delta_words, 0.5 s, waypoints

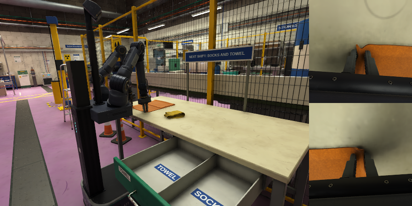R -97 415 1407, 6 100 5, -77 7 -64, 17. L -258 415 1597, 5 100 4, 77 -7 63, 17. Base. Camera 1249, -1 24 97, 100 5 0

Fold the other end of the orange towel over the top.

R right 5 down 2 away 4 tipaway 0 close 15 L right 4 down 2 away 4 tipaway 0 close 13 B500500500
